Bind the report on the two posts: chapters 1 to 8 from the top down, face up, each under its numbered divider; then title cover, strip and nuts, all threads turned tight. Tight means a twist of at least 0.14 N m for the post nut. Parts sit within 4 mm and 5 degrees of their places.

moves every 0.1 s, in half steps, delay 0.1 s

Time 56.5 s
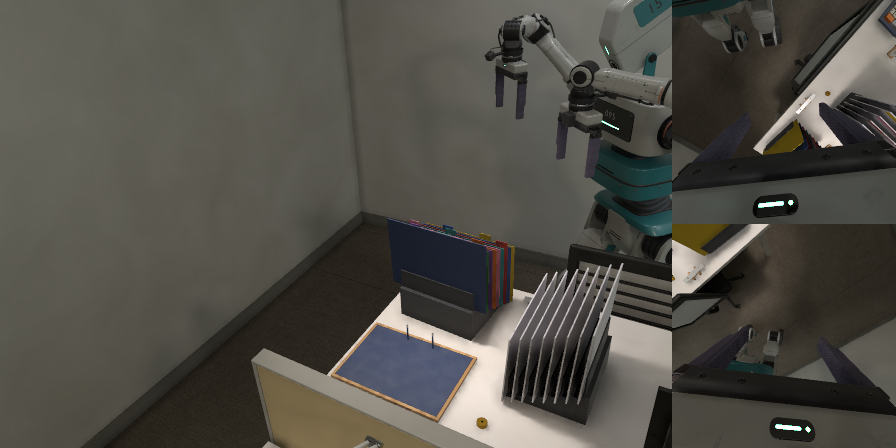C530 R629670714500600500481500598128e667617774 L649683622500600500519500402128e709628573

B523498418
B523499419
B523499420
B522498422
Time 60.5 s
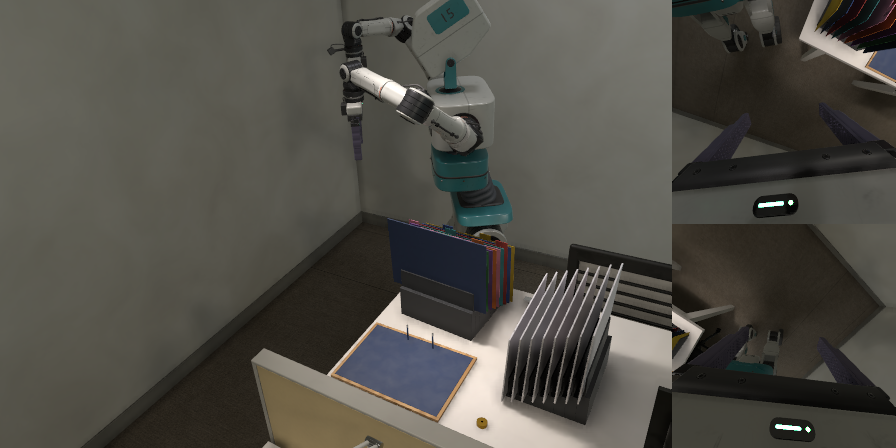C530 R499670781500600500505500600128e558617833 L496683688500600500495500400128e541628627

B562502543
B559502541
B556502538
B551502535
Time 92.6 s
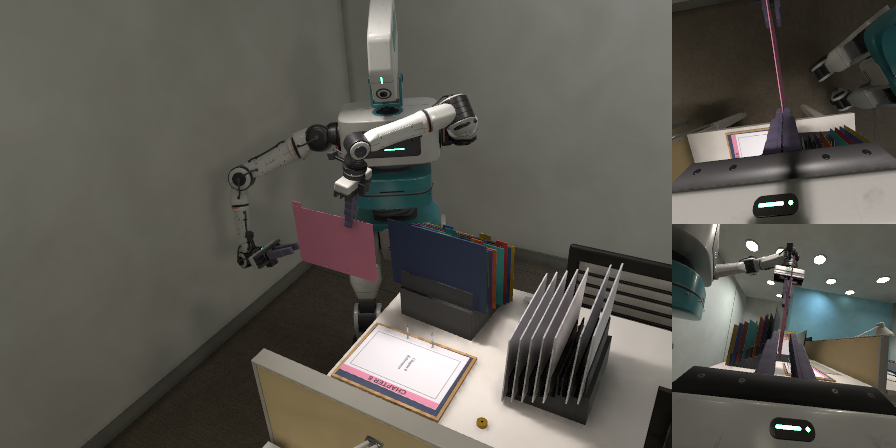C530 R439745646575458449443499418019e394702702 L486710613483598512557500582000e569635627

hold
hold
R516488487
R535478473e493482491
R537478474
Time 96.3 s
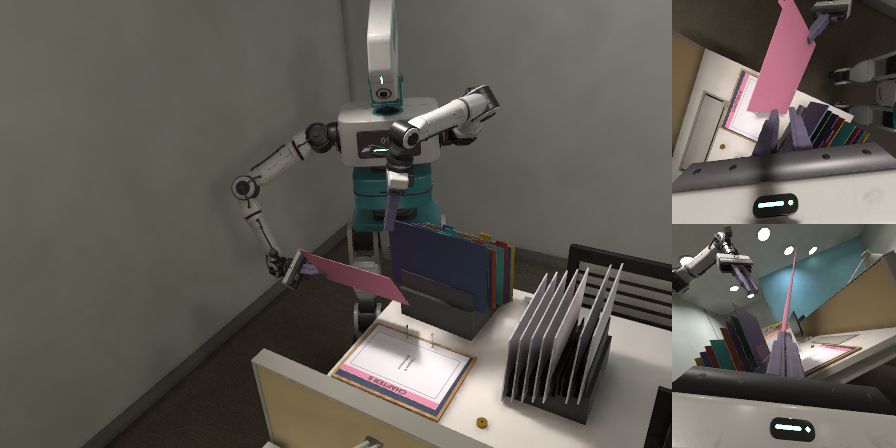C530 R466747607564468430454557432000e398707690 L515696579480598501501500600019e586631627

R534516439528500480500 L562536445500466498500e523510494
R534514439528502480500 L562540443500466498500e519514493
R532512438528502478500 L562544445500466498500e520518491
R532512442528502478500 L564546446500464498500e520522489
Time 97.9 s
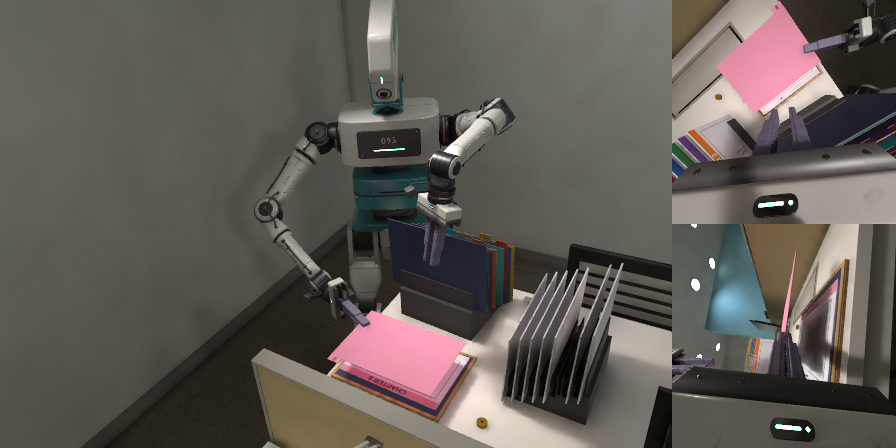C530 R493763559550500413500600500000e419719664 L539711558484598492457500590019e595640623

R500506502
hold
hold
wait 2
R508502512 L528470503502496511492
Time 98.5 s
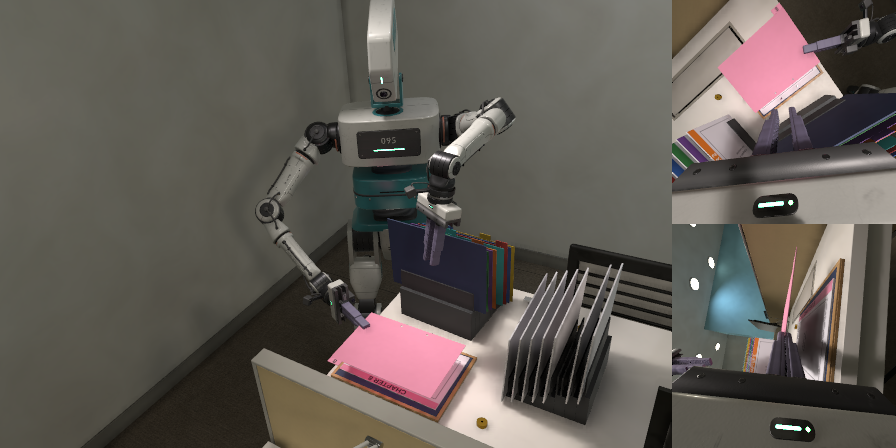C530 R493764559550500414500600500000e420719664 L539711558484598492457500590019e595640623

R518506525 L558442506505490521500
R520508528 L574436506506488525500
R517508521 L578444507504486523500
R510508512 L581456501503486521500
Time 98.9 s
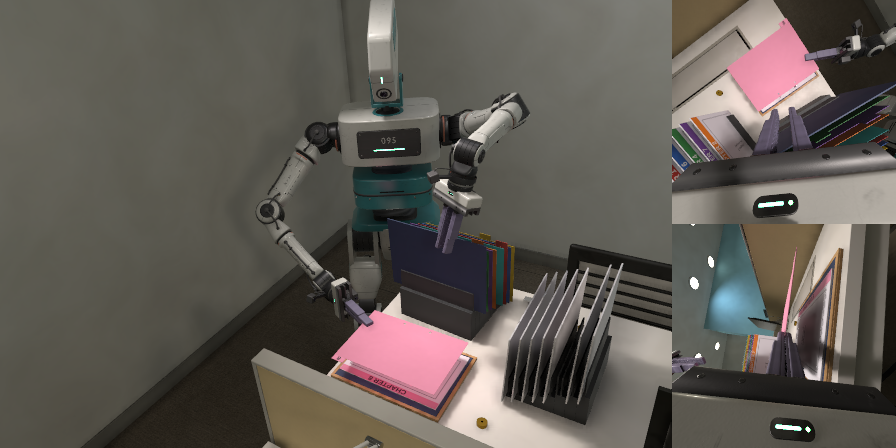C530 R496765564550500414500600500000e420721666 L549702559473596493452493587011e608638627

R507506507 L587468498501486518500
R502506502e503498494 L594486497500484514500e567510535
R500508500 L594498495498482512500e563510537
R500510500 L594508495497482508500
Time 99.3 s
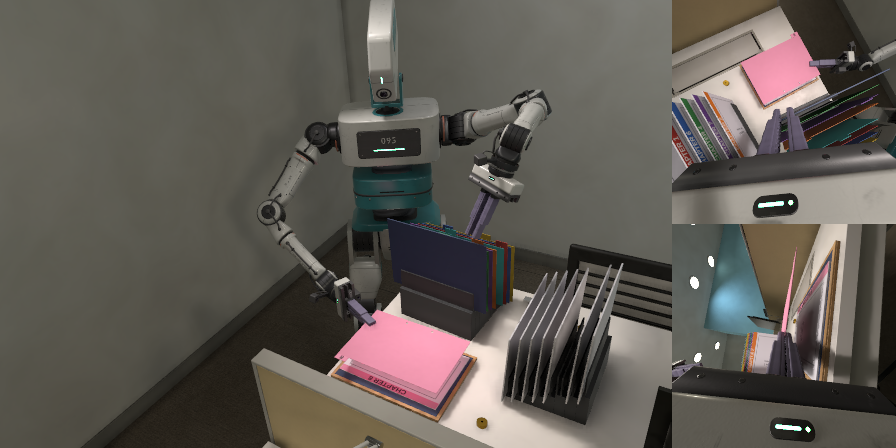C530 R497767565550500414500600500000e420722666 L569695559460591490444485581011e626640635

R500514500 L596518498495482503500
R500516500 L597526500494482501500e561534538
R500516500 L597530502494482499500e558538540
L595532504494482497500e550532543
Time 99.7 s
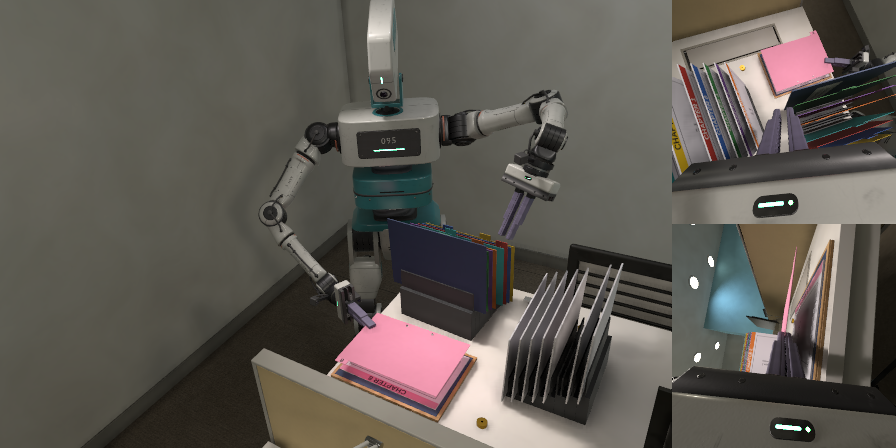C530 R497770565550500414500600500000e422723665 L590698558458589481434485573011e639645643

L592536505492482497500e547536544
R500500500 L592540507493482495500e543540544
L588546505493482495500
L577558499495484495500
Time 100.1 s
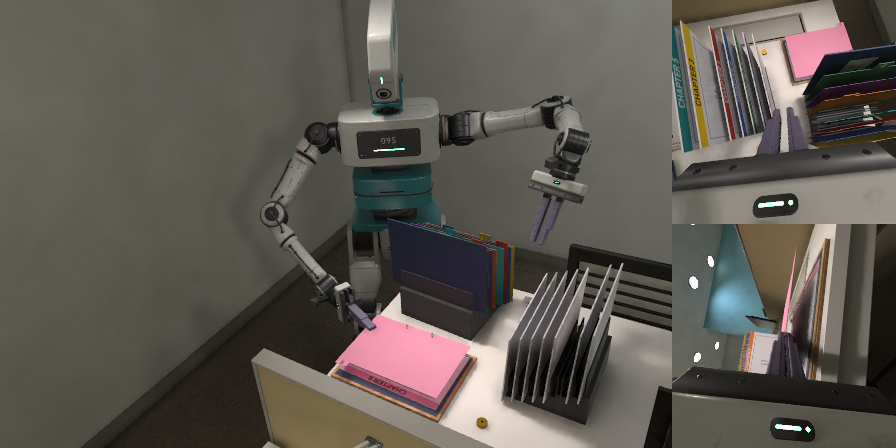C530 R498771565550500414500600500000e423724665 L611706560464588470424490564011e650654653

L560562494497486495500
L532544493496490497500
L507522495498496498500
hold
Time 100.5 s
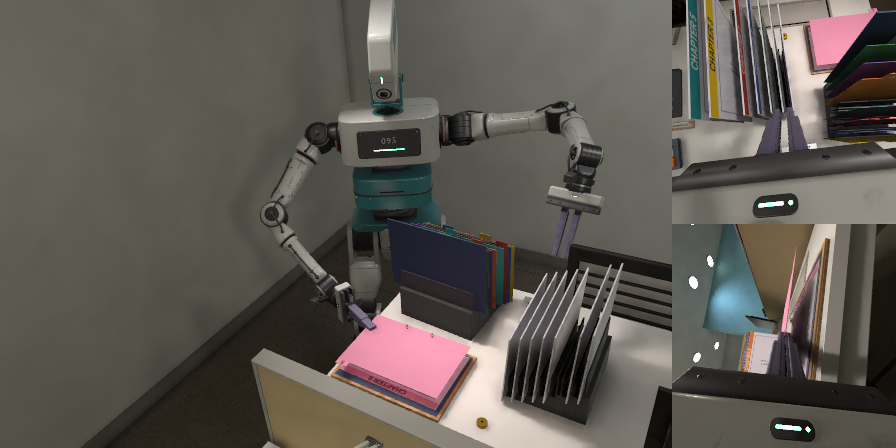C530 R498771565550500414500600500000e423724665 L623718559469588464418494556011e654660658

L498500498
hold
hold
R500508500499500504500 L493544493
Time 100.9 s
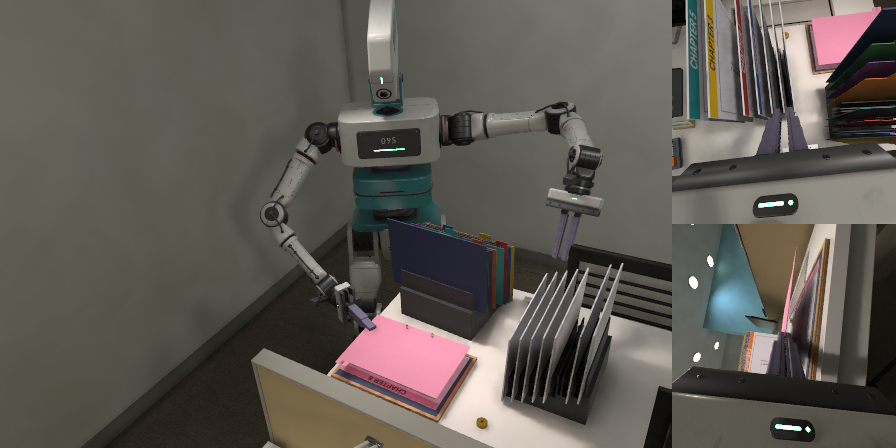C530 R498771565550500414500600500000e423724665 L623718558470588464417495556011e654660657

R500518500499500506500 L486584486
R500520500499500508500 L487576484
R500516500497500508500 L488544486
R500512500 L491522490
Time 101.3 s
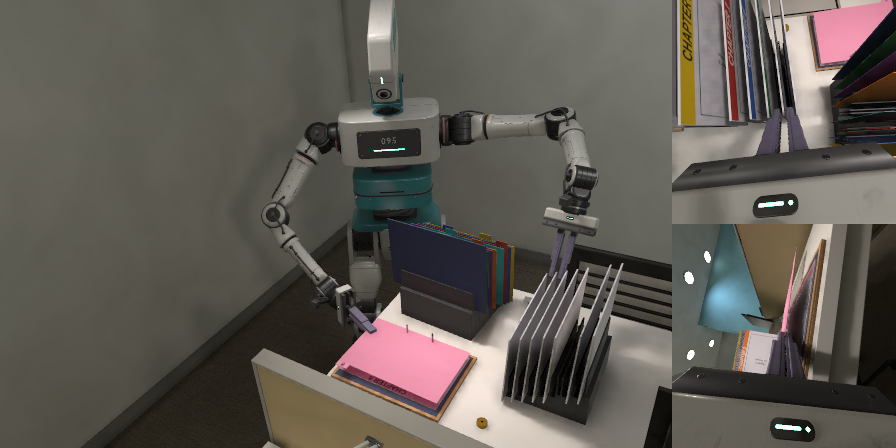C530 R498774565550502414495600499000e424724665 L621732555470588464417495556011e653662654

R500508500499500504510 L497512493500500500489
R500504500502500502509 L498506498
R500502500 L498502500
hold
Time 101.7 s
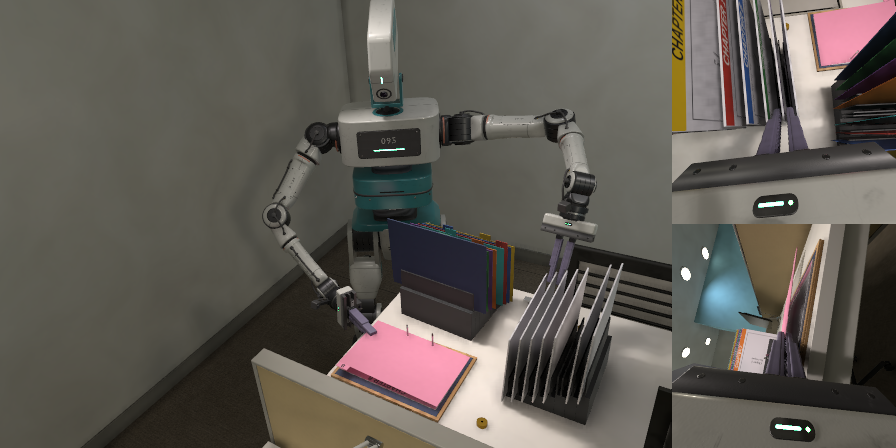C530 R498776565550503414493600499010e424725665 L620735554470588464417495556011e652663652

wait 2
L500500500
R496500499 L500498500
R492500501 L500488500
R486500502 L502448498
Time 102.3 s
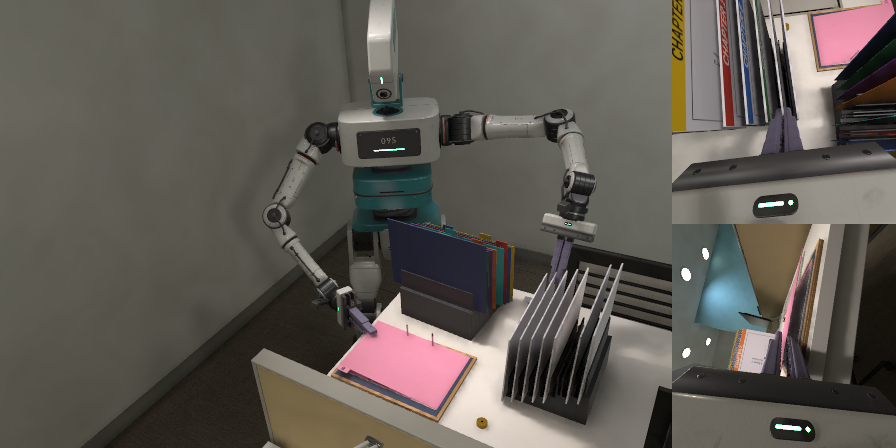C530 R497776565550503414493600499009e424725665 L620735554470588464417495556003e652663652

R475498504 L503406496
R450496518 L506388501
R433494536498500502511 L513392508
R431482549489500506500e450474532 L519396517495500503500
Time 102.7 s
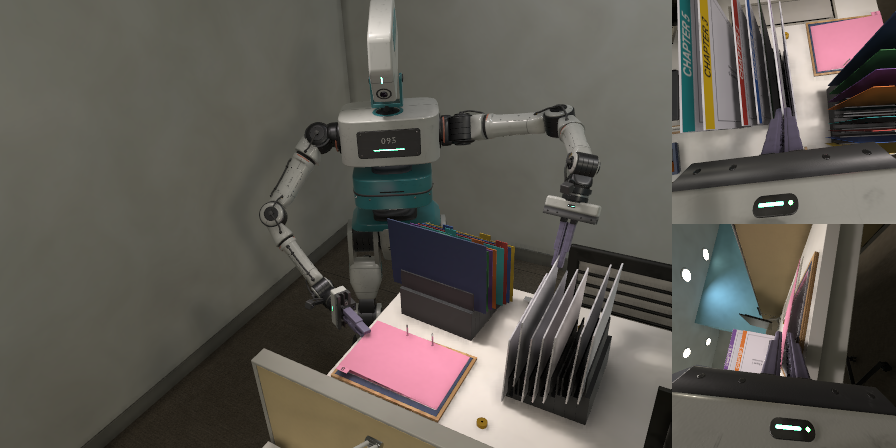C530 R491776567550503414493600499009e420723667 L621718554471589465417495556003e651659653

R438470555478500513500 L524398526
R442462557471500515500 L527400531
R445462560470500519500 L527400531
R442460559470502521500 L526400529
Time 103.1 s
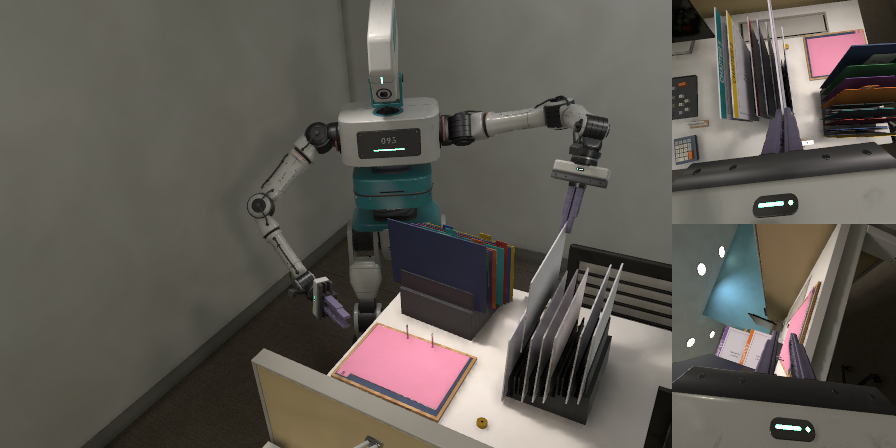C530 R477770579550495414484598486020e410718675 L626696560470588464418495556003e653655657

R437456561468502521500 L524400528
R435456562468500521500 L514404523500500498500e484460499
R433456564470500521500 L499414516505498495500e472448487
R433456564470500521500 L471428505506496487500e463448482
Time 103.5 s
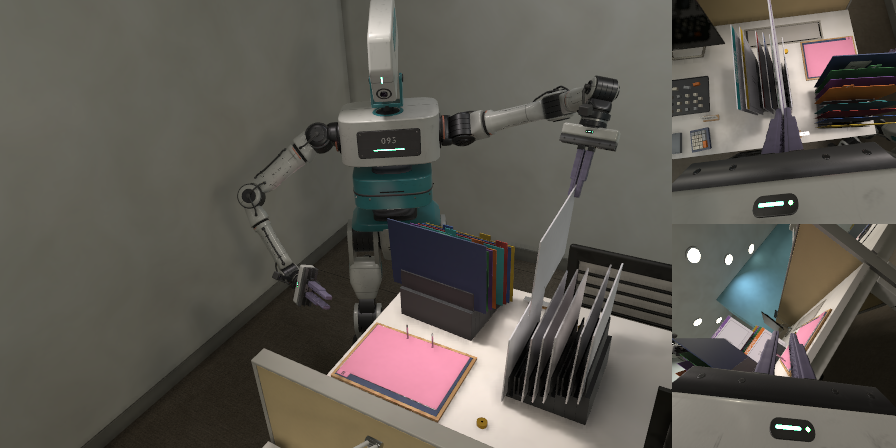C530 R463761592551484415468588464020e402712685 L631674566470589465418495556003e650648658

R432456566470500521500 L446440497503496484500e461450481
R435456564468500521500 L431438487494498485500
R441458565468500521500 L429428478486498489500
R446460566470500521500 L430422472481498491500
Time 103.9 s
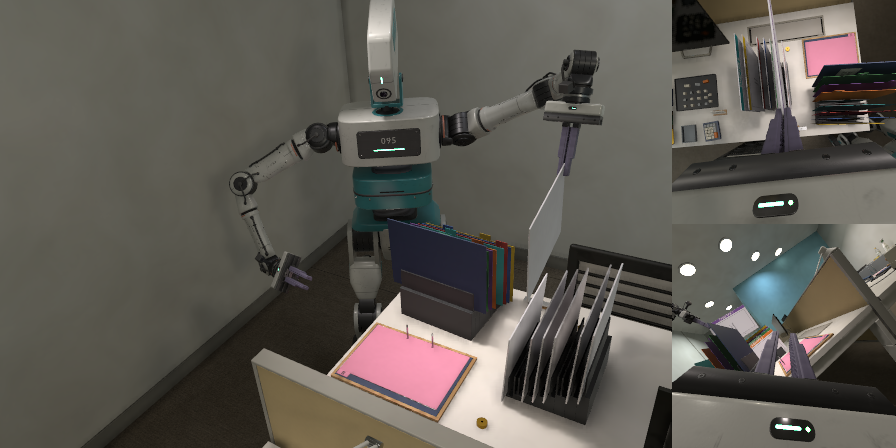C530 R448751607554474420455571446020e395703694 L621659566481592466416503554003e641636653

R452460567470498521500 L430420472481500493500
R458460568468498521500 L428420472481500493500
R467462567468498521500 L425424475481502493500
R476466569468496519500 L414442484483510493500
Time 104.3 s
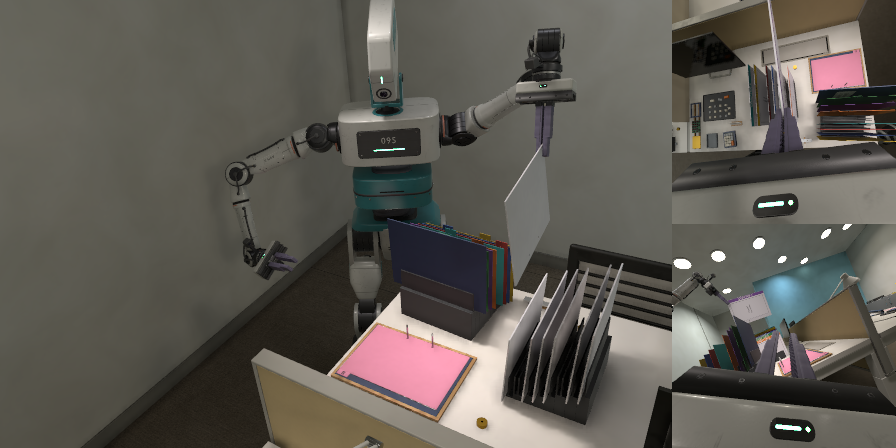C530 R437742621560466427445548432020e392697701 L605642560488588454416516552003e631627650

R484468570468494519500 L403462496487520496500
R493468570468494519500 L397488509492528497500
R503468565468496519500 L395508519496534497500e490496498
R519464556469494517500 L400524526500536500500e496502497
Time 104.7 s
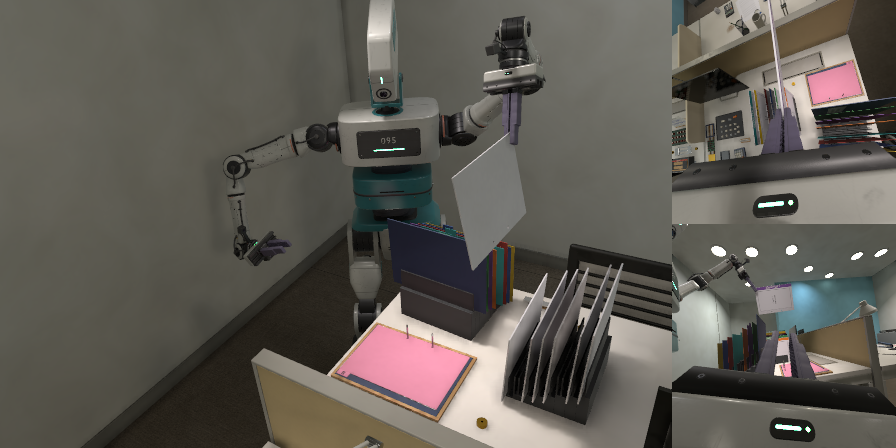C530 R434735637568460438442522422020e391692705 L585634559486584448425525561003e622622647

R530460541473494516500 L408532529502536500500e501508492
R523470520482496509500 L414538532504536501500
R514488502493498503500 L417542535504536501500
R507498497 L419544535504536501500
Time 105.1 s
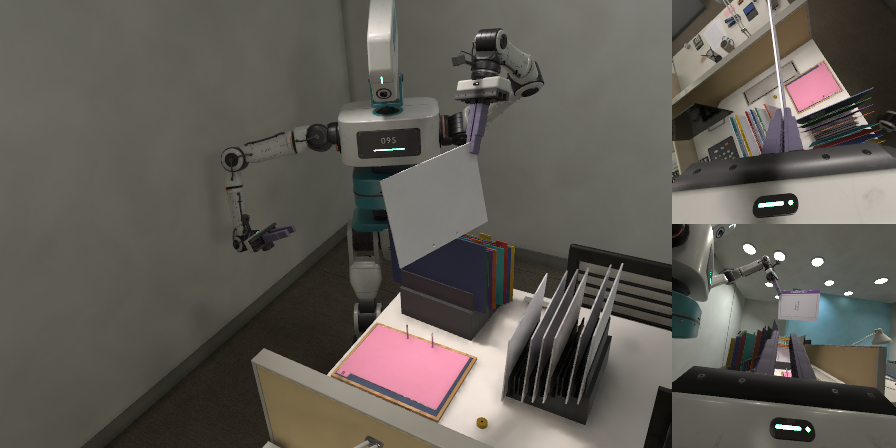C530 R438728646574458448443500418020e390686708 L564641565473586456445524580003e621623645

L423548536506536501500
L427550537506536501500
L429550537506536501500
L431550539508536501500
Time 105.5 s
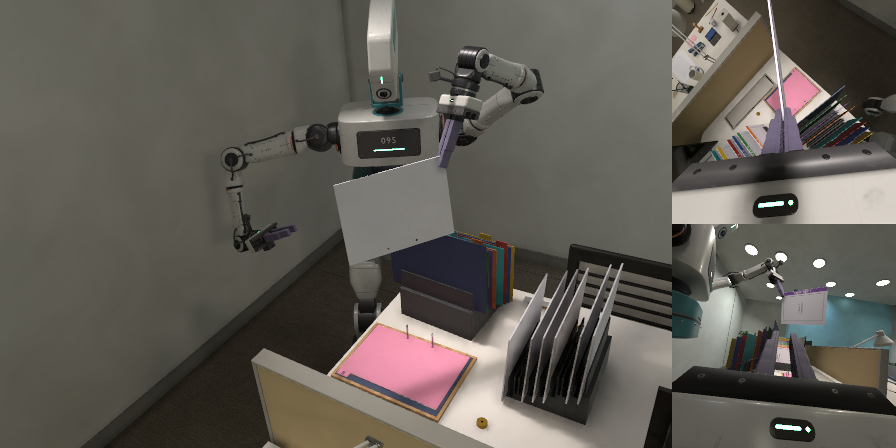C530 R439727646575457449443500418020e390686708 L547652573463587469469520593003e620627641

L431552539508536501500e484516477
L433554540508536501500
L437554540508534501500
L439554539508534501500
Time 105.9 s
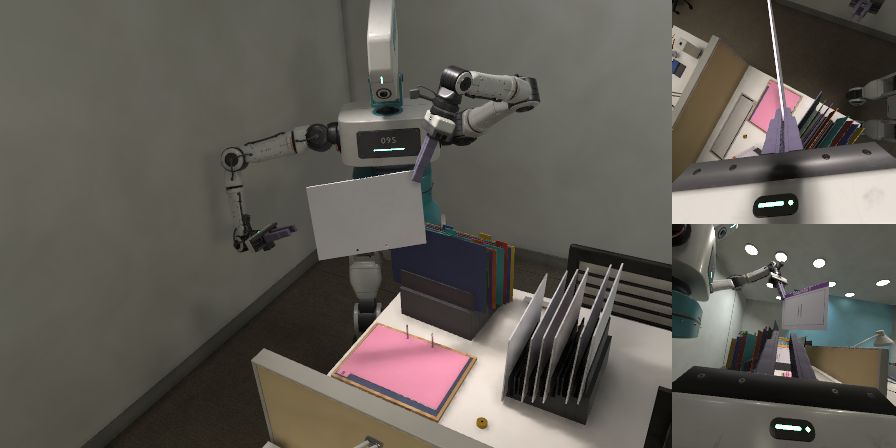C530 R439727646575457449443500418020e390686708 L531663582457589486497514599003e616631635

L439556540508536501500
L439556540508536501500
L441556541508534501500
L441556541508534501500
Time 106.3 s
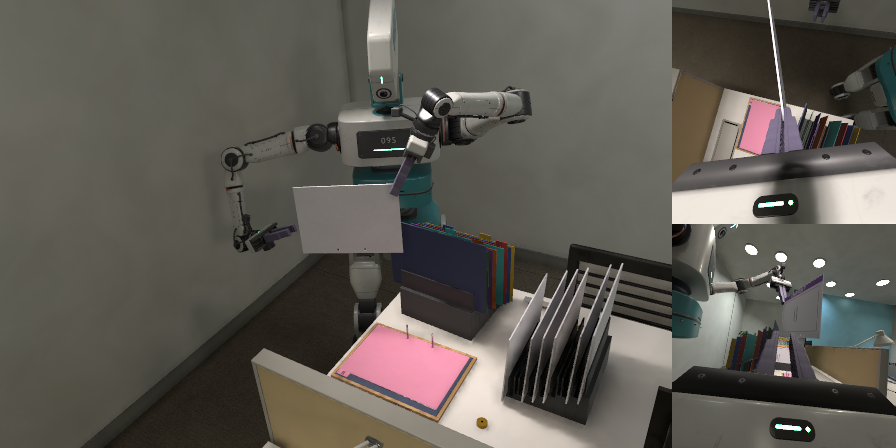C530 R439727646574457449443500418020e390686708 L518676591456589504524508597003e609637628

L443556539508536501500e448528473
L447554538508536499500e445528477
L454548535508532499500e448528481
L470532523506518503500
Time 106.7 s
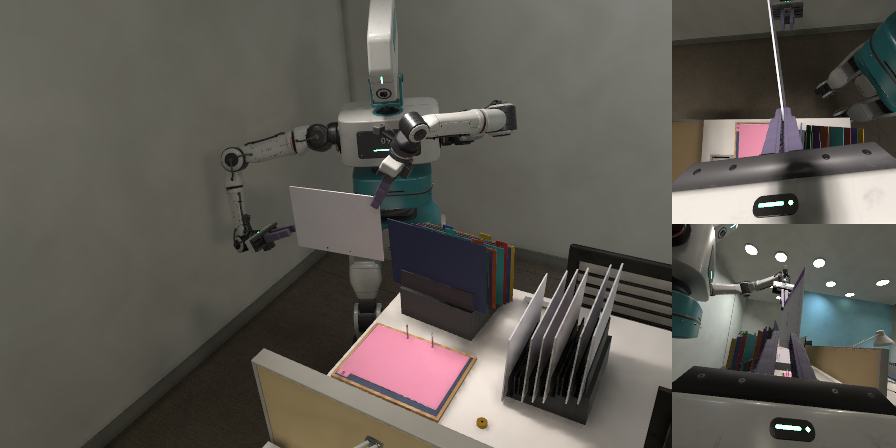C530 R439727646574458449443500418020e390686708 L505689600460589521550502587003e597643622

L486514510
L497502504
hold
L500500500502502500500
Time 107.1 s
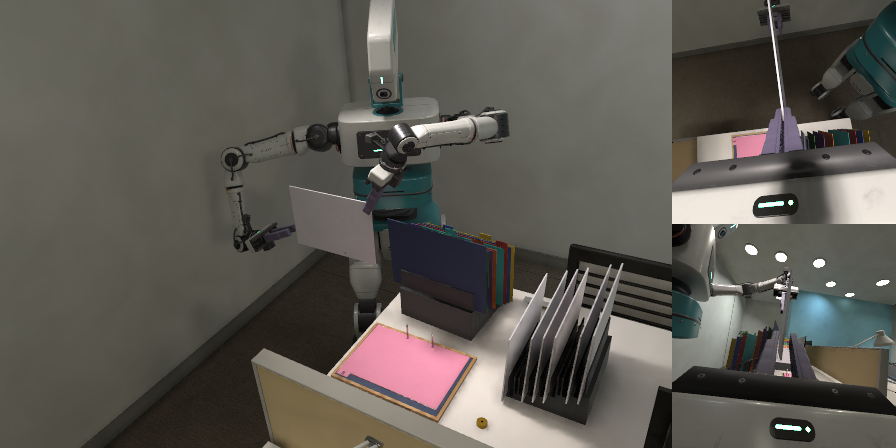C530 R439727646575458449443500418020e390686708 L501693603461588526556500583003e593646620

hold
L498498500502500502500
R502498498
R521488485
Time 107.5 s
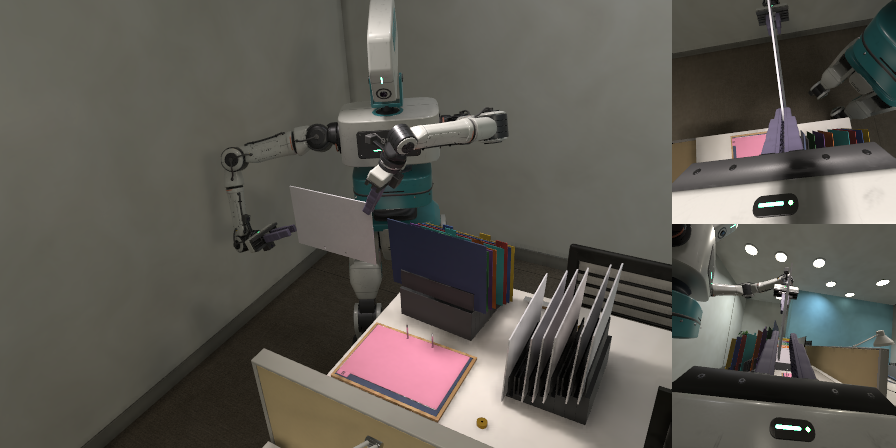C530 R439727646574457449443500418020e390686708 L501693603462588527557500582003e592646620

R539478472500502500500
R544476469
R539478474
R525486482
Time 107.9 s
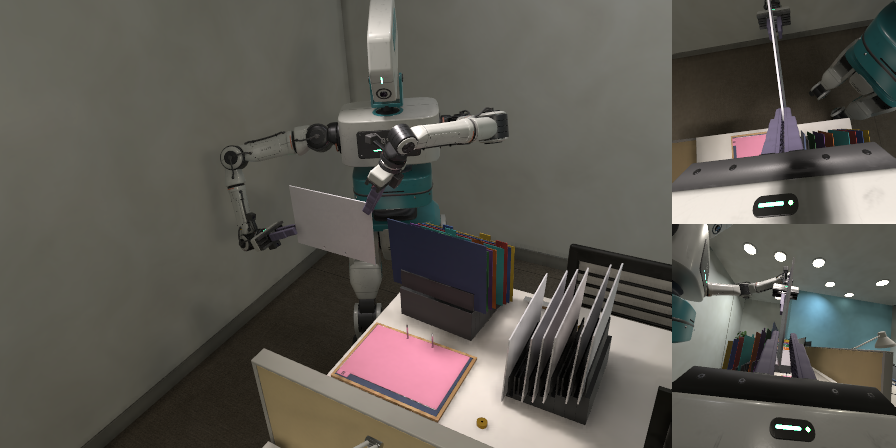C530 R446724641574457448443500418020e390685708 L501693603461588527557500582003e592646620

R512492490500500500480
R505496497
R502500498
R502500498
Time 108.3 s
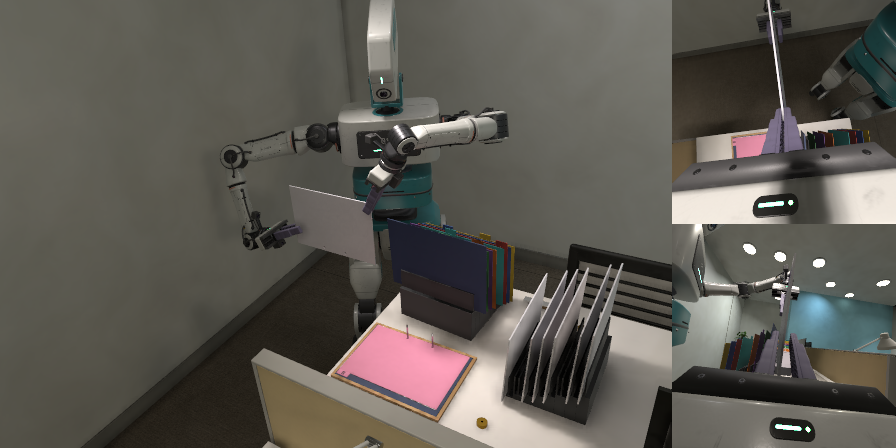C530 R449721638574457448443500418019e389684708 L501693603461588527557500582003e592646620

hold
hold
hold
hold
R500500500502502500500 L500500502500500500517
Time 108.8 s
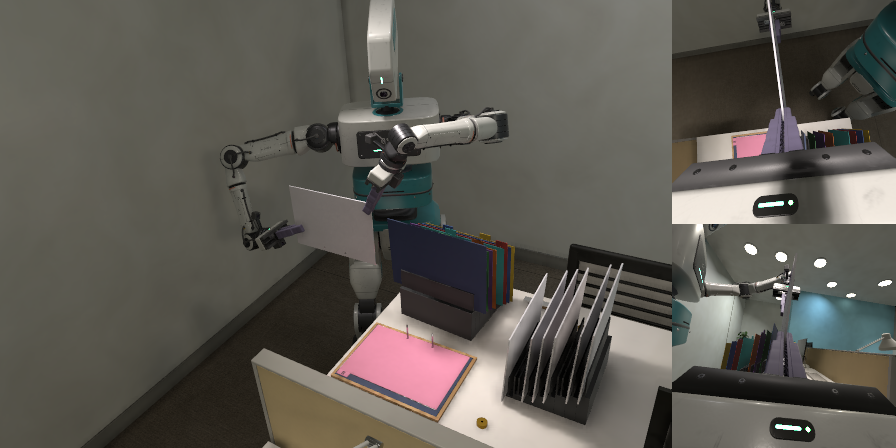C530 R450721638574457449443500418003e389685708 L501693603461588527557500582003e592646620

R500498500
L500498502
R500498498
hold
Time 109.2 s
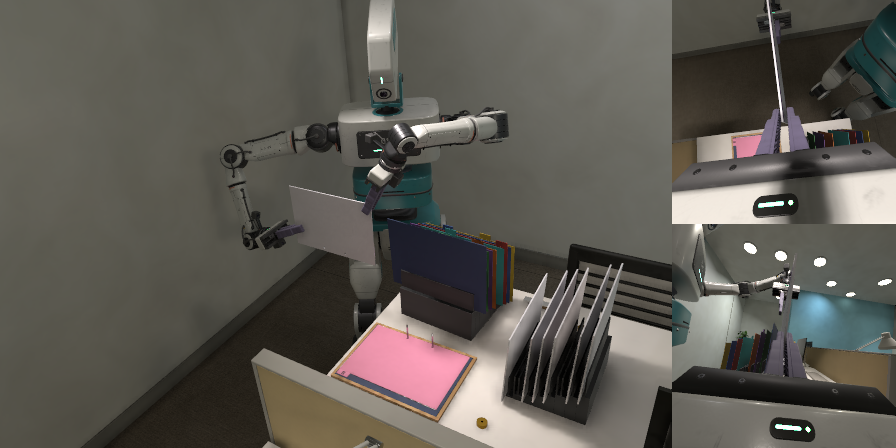C530 R450721638574458448443500418003e389684708 L501693603461588527557500582020e592646620

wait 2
L502498498
L505490497
L518462489
R503500496500500498500 L534436479
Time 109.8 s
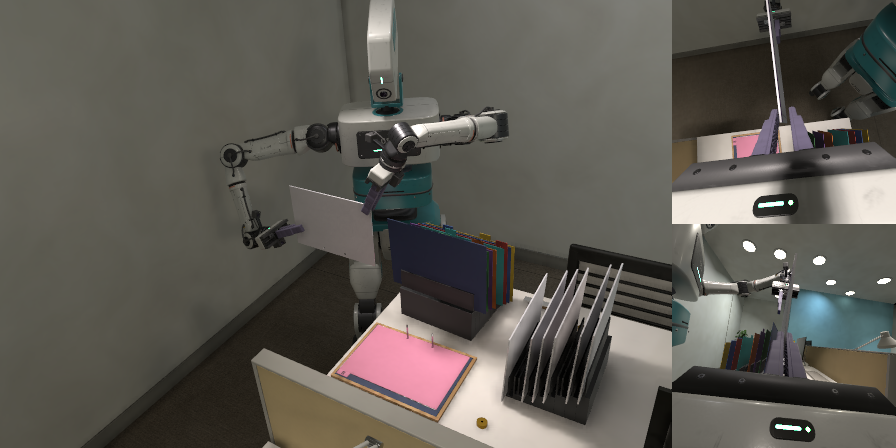C530 R450721638574459448443500418003e389684709 L501692603461588527557500582020e593645620

R513508472512498492500 L553442472498494498500
R525518445523498484500 L571466473499488494500
R533524435528500480500e506534466 L583488473497484491500
R533526435528500480500 L589502474497482491500
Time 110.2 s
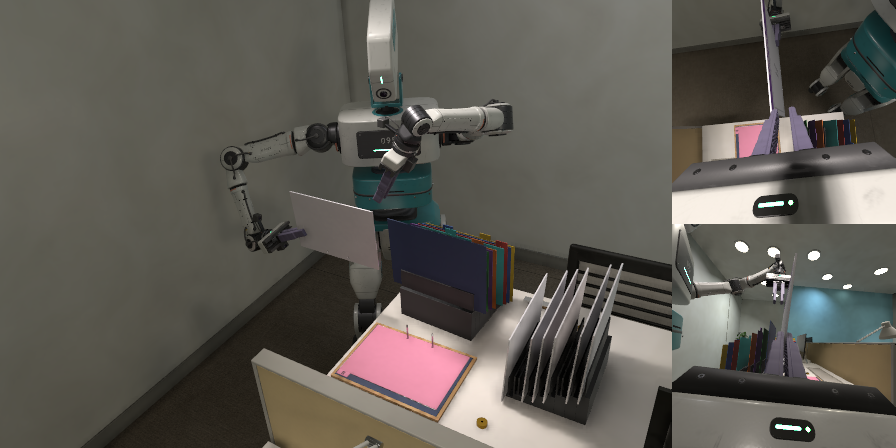C530 R452724632573459444444511418003e390687706 L512681598462589524553500585020e598641623

R533526437528498480500 L591506475497482491500e563494521
R533528437530498481500 L591504475495482491500
R533528437530498481500 L591502475496482489500
R533528437527498482500 L591504475496480489500
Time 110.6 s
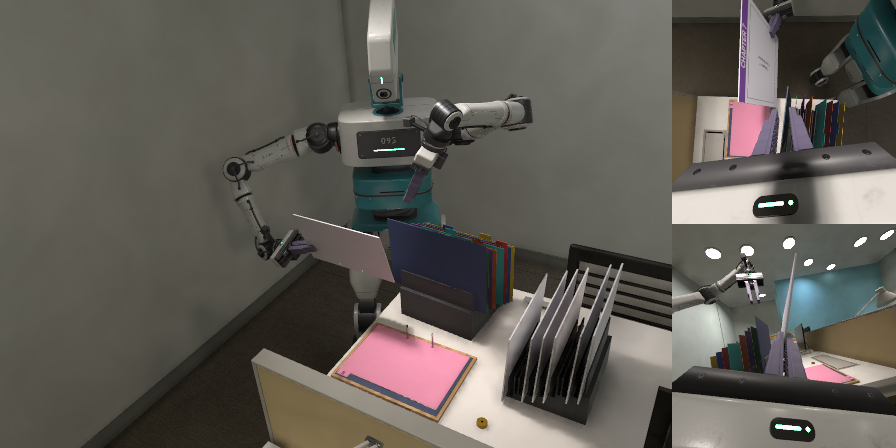C530 R460730617567463436448537423003e392694699 L532681592464592516541499591020e612640627

R533528437527500482500 L591506475495480491500
R533530437528500480500 L585504478497482491500
R533530437528500478500 L553500486499490494500
R533532437528500478500
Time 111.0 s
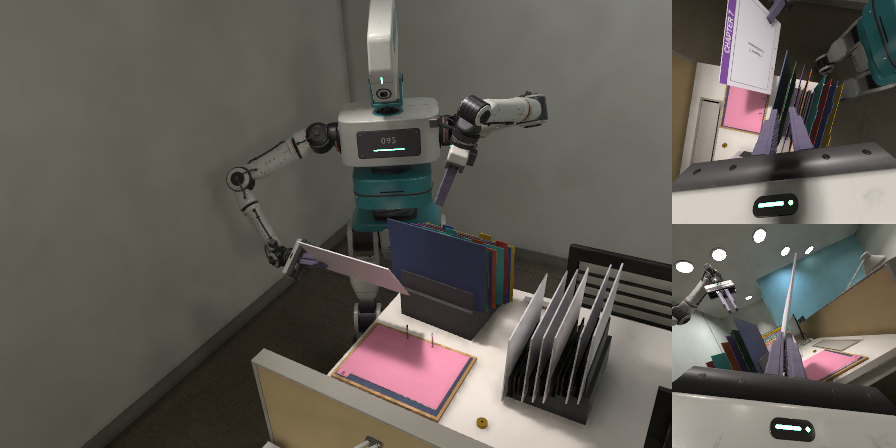C530 R467736603563469429455560434003e395701692 L552682587469595509527500596020e623641632

R534532439526500480500
R534530439526502480500
R534528439528502480500
R534524443528502480500e525520462
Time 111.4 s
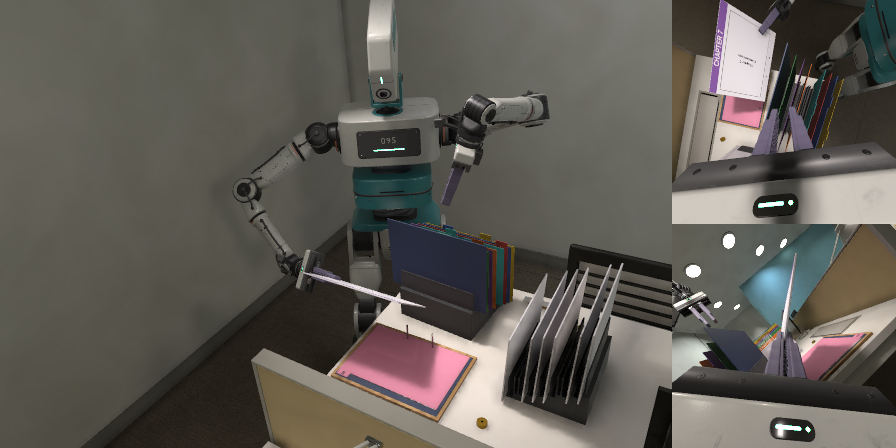C530 R475744589558476422465579450003e400709684 L554682586470595508526500597020e623641632

R532522444526502480500e527516462 Le501494504
R532522444526502478500
R532518444526502478500
R532518444528502480500
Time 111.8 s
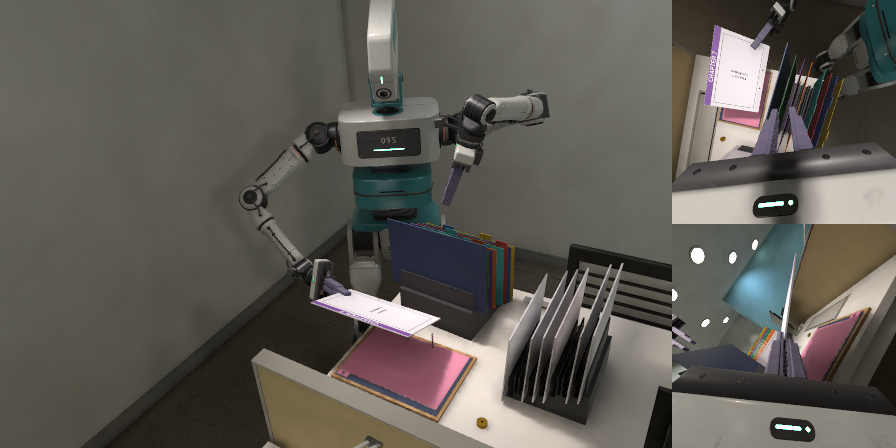C530 R482749576554485417478592469003e406713676 L554682586470595508526500597020e623640633

R532520444526502480500
R533526447526502480500
R535540449524502480500
R534550455521502483500
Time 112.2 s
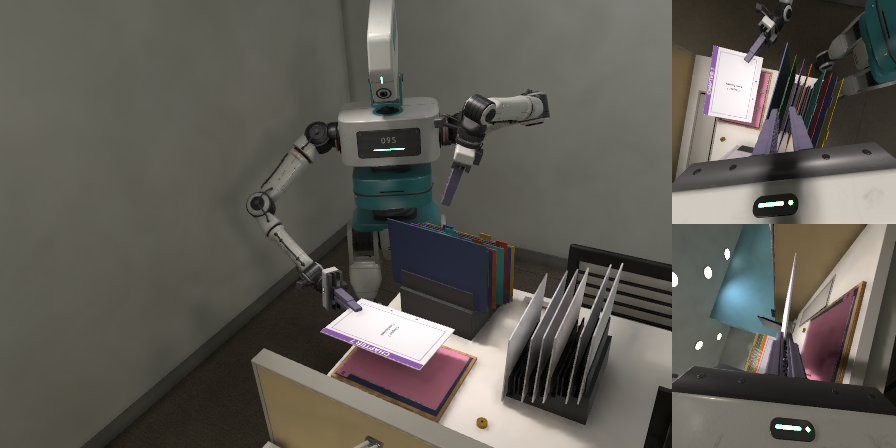C530 R489755564551496414492599490003e413716669 L554682586470595508526500597020e623640633

R522544475512502490500
R505526493
R500514502
R500504502
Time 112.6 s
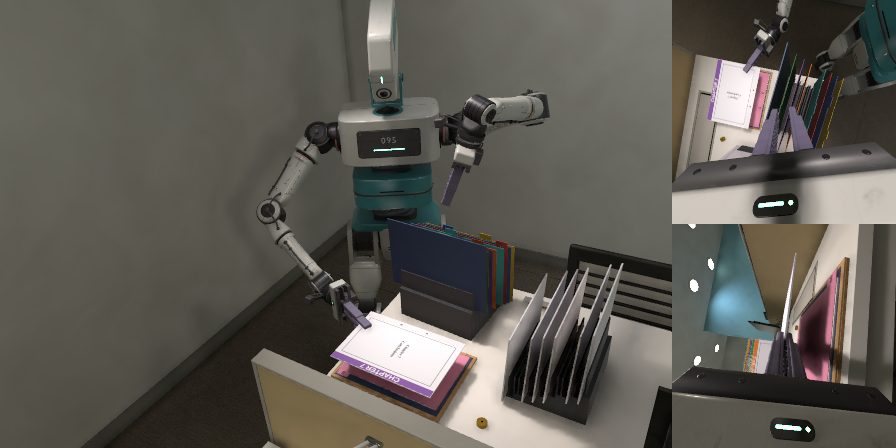C530 R494763557550500413500600501003e421721664 L554682586470595508526500597020e623640633

hold
hold
hold
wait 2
Re499494496
